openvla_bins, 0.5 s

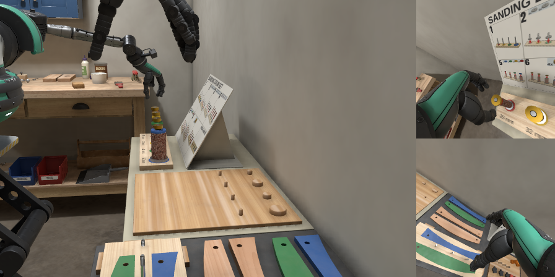R -84 -112 506, -1 96 27, 99 -2 12, 96, tips 15 -12 123, 21 106 124, 4 106 125, -13 107 122, -28 104 102. L -217 -175 1570, -1 96 28, -59 22 -78, 52, tips 15 -14 124, 24 -80 125, 6 -80 125, -10 -41 65, -22 -39 59. Base. Camera 445, 1 -96 -27

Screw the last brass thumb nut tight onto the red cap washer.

128 128 128 128 128 128 255 128 128 128 128 128 128 128 128 128 128 128 128 128 128 128 111 86 90 127 128 127 188 128 134 128 128 121 128 128 121 128 128 129 129 129 128 128 128 128 128
